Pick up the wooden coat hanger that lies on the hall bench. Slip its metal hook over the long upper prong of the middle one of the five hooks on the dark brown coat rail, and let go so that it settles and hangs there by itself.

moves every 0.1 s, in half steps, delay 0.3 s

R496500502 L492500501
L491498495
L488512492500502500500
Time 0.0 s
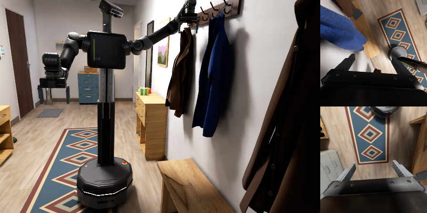C515 R367566490500600500596500526110e336538553 L546459605495595469403503523110e515440679

L484532487501504502500
L480554478502506504500
L475572467502508504500
L464584457502510504500
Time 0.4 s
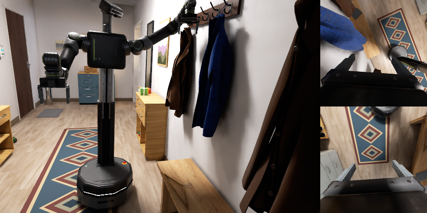C515 R367566490500600500596500526110e336538553 L545462603494595470403502524110e515440679

L446586445499512503500e553606462
L428582429496516502500
L414576422494518501500
L403568416489520500500
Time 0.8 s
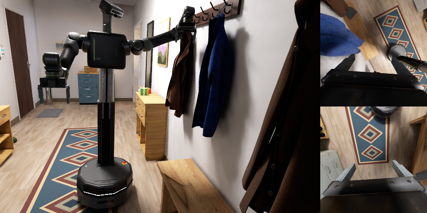C515 R368566490499600500596501526110e336538553 L538480594490595471405499531110e524455674

L392556422487520499500
L388542431485520500500
L391530440483518501500
L403520451484516503500
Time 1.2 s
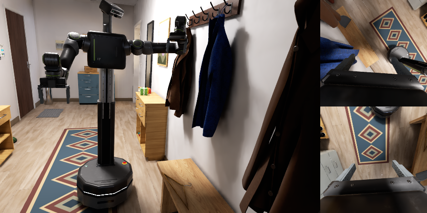C515 R368566490499600500596501526110e336538553 L519495578487593465410504544110e532484654

L416512462486512502500
L435508471490510502500
L457504481494508502500
R496502502 L475502491
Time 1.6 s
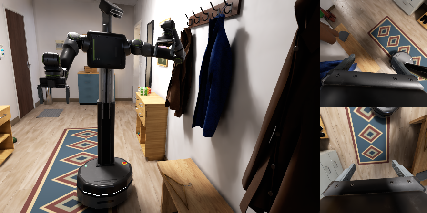C515 R367566490500600500596501526110e336538553 L500499568484587454415512552110e529498638

hold
hold
hold
L489502494
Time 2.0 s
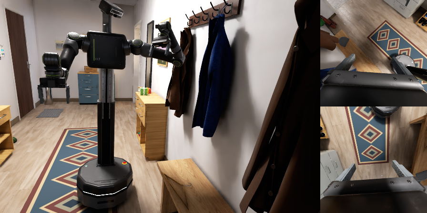C515 R368566490500600500596501526110e336538553 L496500567482586452417513554110e528501634

hold
L486502493
L485502496
hold
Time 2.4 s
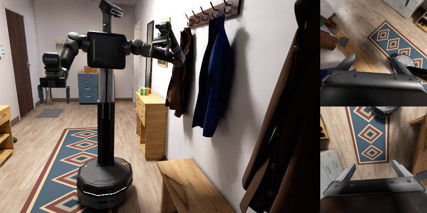C515 R368566490500600500596500526110e336538553 L496500567482586452417513554110e528501634

hold
hold
L487502495
R496508502 L487506495
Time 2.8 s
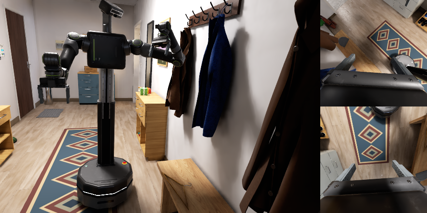C515 R368566490500600500596501526110e336538553 L496500567482586452417513554110e528501634

R496516502e543506499 L487514495e517488569
R497524499e543516499 L489522494e517498569
R497528499e545522498 L489526494e517504569
R497532499e543526499 L489532494e517506569
R496540502e543532499 L489540496e517512571
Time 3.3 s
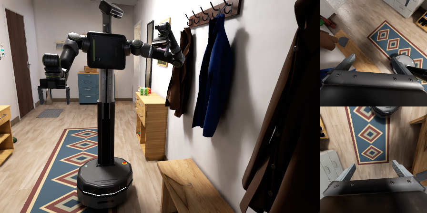C515 R367569490500600500596500526110e336541553 L495503567482586452417513554110e528504634

R496546502e542536502 L488544497e516518574
R496552502e542538502 L488550497e516520574
R498552501e542538502 L489550496e516520572
R498548501e541536500 L489546494e515518570
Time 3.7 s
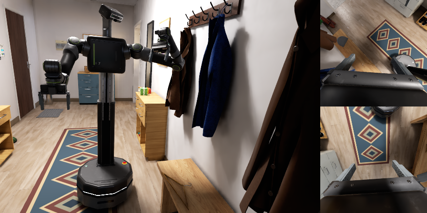C515 R367577490500600500596501526110e336549553 L495511567482586452417513554110e528512634

R497540499e540532498 L489538494e515514565
R496542500e540534498 L488540497e516516567
R496544502e539536499 L488542497e515518565
R496544502e539536500 L489544494e515518565
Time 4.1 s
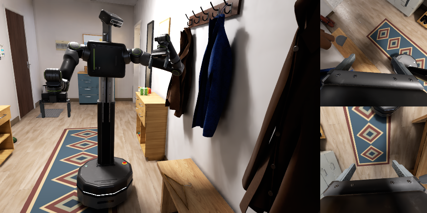C515 R368587490500600500596500526110e336558554 L495521567482586452417513554110e528521635

R496540502e539532499 L489540494e515516565
R496540502e539532499 L489538496e515514565
R498538501e539532499 L489536496e514514564
R497542499e539532499 L489540496e515516565
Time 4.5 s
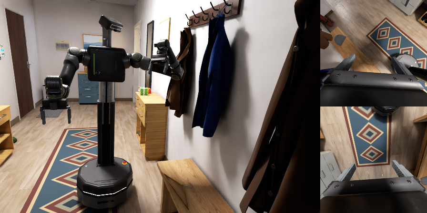C515 R367596490500600500596500526110e336567554 L495530567482586452417513554110e528530635

R497542499e539534499 L489542496e515518565
R496542502e539536499 L489542496e513518562
R496544502e537536499 L489542496e513520562
R496544502e537536499 L489542496e513520562
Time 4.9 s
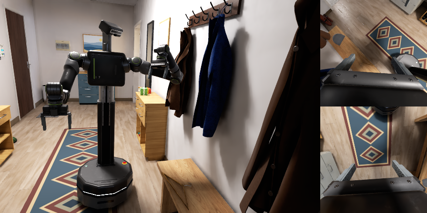C515 R367604490500600500596500526110e337574554 L495537567482586452417513554110e528536636

R498542501e539534499 L489540496e513518562
R497540499e539532499 L489538496e513518562
R497544499e537534499 L491544495500500500500e513520562
R496544502e537536499 L491544493e513522560
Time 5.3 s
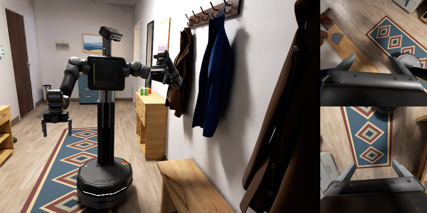C515 R367614490500600500596500526110e337585554 L495547567482586452417513554110e529547636

R498546501e535536500 L489544496e513522560
R498548501e535538500 L489544496e513522560
R496544502e535536500 L489542496e512522558
R496542502e535534500 L489542496e512520558
